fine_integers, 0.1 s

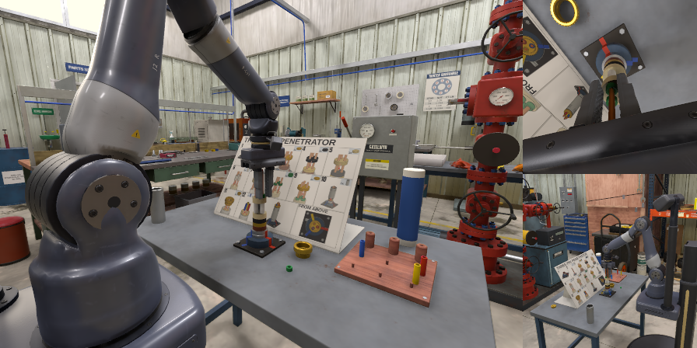R 449 23 153, 0 0 -100, -97 25 0, 20. Base. Camera -39 -364 319, 76 62 -18, 63 -78 -1
44899,2307,15297,-19243,24807,-56,2033,0,0,0

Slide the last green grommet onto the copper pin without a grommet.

44872,2336,15484,-19267,24816,-75,2835,-13,-2,-4
